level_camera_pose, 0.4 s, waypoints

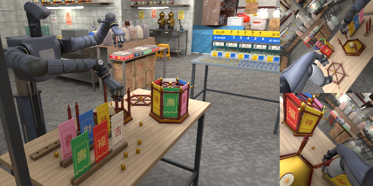R -133 479 1218, -1 100 0, 93 1 -37, 11, tips 15 29 124, 24 53 125, 6 55 126, -10 42 57, -22 41 52. L -161 240 1657, 0 100 0, -62 0 79, 40, tips 15 -19 125, 24 -75 126, 6 -74 125, -10 -40 66, -22 -39 59. Base. Camera 652, 0 34 94, 100 1 0
R467620555499600500593501463011t500500500i500500500m500500500r500500500l500500500 L460560664500600500438500579040t500500500i500500500m500500500r500500500l500500500 B500500500

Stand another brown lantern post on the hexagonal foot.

R467624554500600500593500462000t500505499i500499500m500495498l500499501 L460560664500600499438500579040r500500499
